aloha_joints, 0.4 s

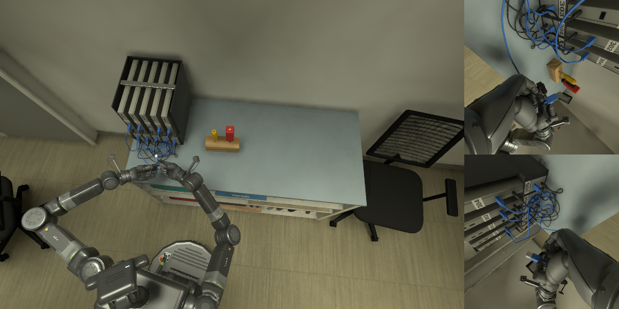R joints 68 1 -49 79 75 -52 134, 552 224 217, -2 96 26, 33 26 -91, 13, tips 17 28 107, 17 66 108, 6 45 79, -10 41 65, -21 39 59. L joints 103 78 -101 116 122 -17 125, 540 211 215, 48 -83 26, -40 6 92, 0, tips 17 -37 106, 19 -52 108, 7 -45 63, -10 -43 56, -22 -41 51. Torso joints 194. Base. Camera 295 -242 1354, 34 11 -93, 33 -95 1
[1.798, 1.356, -1.756, 2.021, 2.127, -0.300, 2.181, 0.00, 0.017, -0.037, 0.106, 0.019, -0.052, 0.108, 0.007, -0.045, 0.063, -0.010, -0.043, 0.056, -0.022, -0.041, 0.051, 1.186, 0.013, -0.856, 1.386, 1.309, -0.900, 2.340, 0.14, 0.017, 0.028, 0.107, 0.017, 0.066, 0.108, 0.006, 0.045, 0.079, -0.010, 0.041, 0.065, -0.021, 0.039, 0.059, 0.194, 0.000, 0.000, 0.000]

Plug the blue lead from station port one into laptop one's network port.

[1.991, 1.341, -1.796, 1.967, 1.790, -0.644, 2.514, 0.00, 0.018, -0.043, 0.103, 0.020, -0.046, 0.105, 0.007, -0.046, 0.062, -0.010, -0.043, 0.055, -0.022, -0.041, 0.051, 1.142, 0.089, -0.827, 1.454, 1.342, -0.921, 2.311, 0.13, 0.017, 0.027, 0.107, 0.017, 0.066, 0.107, 0.006, 0.043, 0.076, -0.010, 0.040, 0.066, -0.021, 0.039, 0.059, 0.194, 0.000, 0.000, 0.000]
